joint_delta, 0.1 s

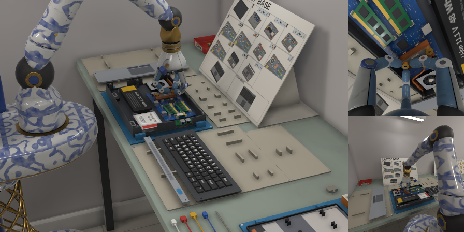R joints 11 25 17 109 -9 47 -103, 490 19 21, 0 0 -100, -39 92 0, 19, tips 0 -18 133, 15 9 132, -15 9 132. Torso joints 448. Base. Camera -69 -1615 832, 29 84 -46, 94 -34 -3

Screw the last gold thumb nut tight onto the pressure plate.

R553508567500461506243501t500501499i500500500m500500500 B500500500
